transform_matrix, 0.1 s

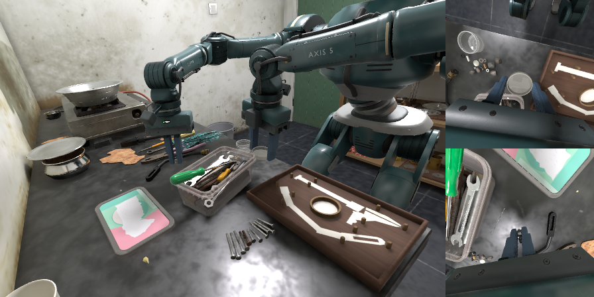R 602 -200 57, 5 4 -100, 78 -62 1, 10. L 435 -50 71, -1 -12 -99, 4 99 -12, 52. Base. Camera 803 306 330, -52 -74 -44, -79 61 -9
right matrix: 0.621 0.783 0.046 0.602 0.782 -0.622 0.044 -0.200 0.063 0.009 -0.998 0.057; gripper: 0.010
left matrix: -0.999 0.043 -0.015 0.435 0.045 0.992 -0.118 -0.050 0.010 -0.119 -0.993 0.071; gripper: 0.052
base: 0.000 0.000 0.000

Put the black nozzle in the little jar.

right matrix: 0.599 0.796 0.088 0.555 0.786 -0.606 0.127 -0.200 0.155 -0.007 -0.988 0.072; gripper: 0.000
left matrix: -0.999 0.041 -0.025 0.436 0.047 0.945 -0.322 -0.044 0.011 -0.323 -0.946 0.092; gripper: 0.046
